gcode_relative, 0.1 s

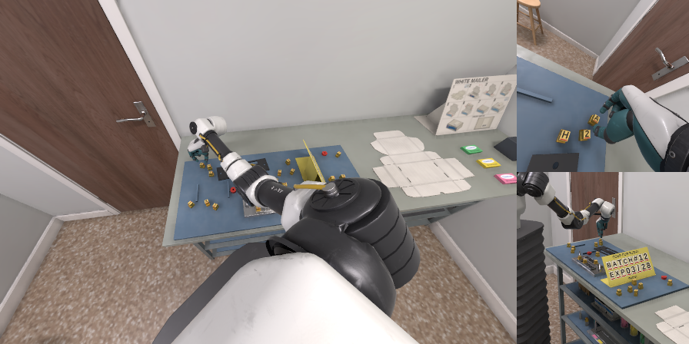R 620 -255 923, 0 1 -100, 78 62 0, 14, tips 15 26 125, 15 68 126, 7 43 74, -10 41 66, -21 39 59. Base. Head -46 53. Camera 45 -57 1548, 42 -43 -80, -72 -70 0

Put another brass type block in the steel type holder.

G91 G1 X0.8 Y0.3 Z-2.8 A0.1 B0.1 C-0.3 S14.2
